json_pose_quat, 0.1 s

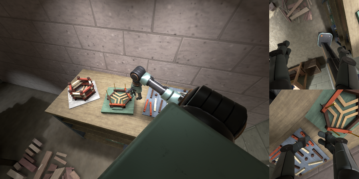R 428 -387 1046, 6 1 -100, 99 -11 6, 21, tips 0 -20 145, 12 18 146, -12 18 146. L 379 352 1443, 0 0 -100, 0 -100 0, 126, tips 0 75 145, 12 -74 147, -12 -74 147. Base. Head -45 50. Camera 106 -55 1683, 45 -45 -77, -71 -71 0
{"right": {"position": [0.428, -0.387, 1.046], "rotation": [0.014, 0.743, 0.668, 0.027], "gripper": 0.021, "thumb": [0.000, -0.020, 0.145], "index": [0.012, 0.018, 0.146], "middle": [-0.012, 0.018, 0.146]}, "left": {"position": [0.379, 0.352, 1.443], "rotation": [0.001, 1.000, 0.000, -0.001], "gripper": 0.126, "thumb": [0.000, 0.075, 0.145], "index": [0.012, -0.074, 0.147], "middle": [-0.012, -0.074, 0.147]}, "base": [0.000, 0.000, 0.000], "head": [-0.784, 0.874]}

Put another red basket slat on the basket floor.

{"right": {"position": [0.403, -0.417, 1.017], "rotation": [0.011, 0.658, 0.753, 0.020], "thumb": [0.000, -0.019, 0.145]}, "left": {"position": [0.379, 0.352, 1.442], "rotation": [0.000, 1.000, 0.000, -0.001]}, "head": [-0.782, 0.873]}
